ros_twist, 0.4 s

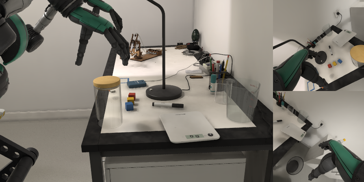R 429 -36 327, 0 0 -100, 100 0 0, 96, tips 15 -12 123, 21 106 124, 4 106 125, -13 107 122, -28 104 102. L 398 444 332, 0 0 -100, -100 0 0, 96, tips 15 12 123, 21 -106 124, 4 -106 125, -13 -107 122, -28 -104 102. Camera 511 -743 503, 0 94 -35, 100 -2 -4

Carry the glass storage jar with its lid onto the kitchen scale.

right_twist: {linear: {x: 0.000, y: 0.000, z: -0.001}, angular: {x: 0.00, y: 0.00, z: 0.00}}
right_gripper: {position: 0.096}
right_thumb: {thumb_x: 0.000, thumb_y: 0.000, thumb_z: 0.000}
right_index: {index_x: 0.000, index_y: 0.000, index_z: 0.000}
right_middle: {middle_x: 0.000, middle_y: 0.000, middle_z: 0.000}
right_ring: {ring_x: 0.000, ring_y: 0.000, ring_z: 0.000}
right_little: {little_x: 0.000, little_y: 0.000, little_z: 0.000}
left_twist: {linear: {x: 0.001, y: 0.000, z: -0.001}, angular: {x: 0.00, y: 0.00, z: 0.00}}
left_gripper: {position: 0.084}
left_thumb: {thumb_x: 0.120, thumb_y: -0.106, thumb_z: -0.015}
left_index: {index_x: 0.005, index_y: -0.043, index_z: -0.023}
left_middle: {middle_x: 0.000, middle_y: -0.039, middle_z: -0.007}
left_ring: {ring_x: -0.003, ring_y: -0.021, ring_z: -0.008}
left_little: {little_x: -0.004, little_y: -0.005, little_z: -0.004}
